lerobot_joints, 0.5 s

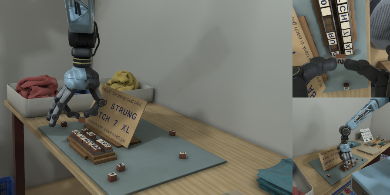R joints 50 54 68 135 -75 49 -108, 509 87 100, 1 0 -100, -100 -2 -1, 12, tips 0 -20 158, 30 100 174, 0 16 160, -30 100 174. Torso joints 515. Base. Camera 288 -922 443, 40 88 -25, 92 -39 8
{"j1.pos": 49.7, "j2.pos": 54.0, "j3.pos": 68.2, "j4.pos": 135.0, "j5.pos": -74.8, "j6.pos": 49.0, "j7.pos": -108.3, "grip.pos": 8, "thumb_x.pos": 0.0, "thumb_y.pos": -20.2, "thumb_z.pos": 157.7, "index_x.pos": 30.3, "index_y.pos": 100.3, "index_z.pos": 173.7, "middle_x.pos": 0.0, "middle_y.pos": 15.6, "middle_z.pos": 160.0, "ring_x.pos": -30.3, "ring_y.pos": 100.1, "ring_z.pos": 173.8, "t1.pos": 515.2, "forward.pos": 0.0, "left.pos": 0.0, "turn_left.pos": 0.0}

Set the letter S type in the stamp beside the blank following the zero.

{"j1.pos": 56.4, "j2.pos": 57.7, "j3.pos": 66.2, "j4.pos": 130.3, "j5.pos": -76.1, "j6.pos": 51.0, "j7.pos": -131.8, "grip.pos": 0, "thumb_x.pos": 0.0, "thumb_y.pos": -17.0, "thumb_z.pos": 156.1, "index_x.pos": 30.3, "index_y.pos": 99.9, "index_z.pos": 173.9, "middle_x.pos": 0.0, "middle_y.pos": 11.0, "middle_z.pos": 158.0, "ring_x.pos": -30.3, "ring_y.pos": 99.9, "ring_z.pos": 173.9, "t1.pos": 513.6, "forward.pos": 0.0, "left.pos": 0.0, "turn_left.pos": 0.0}
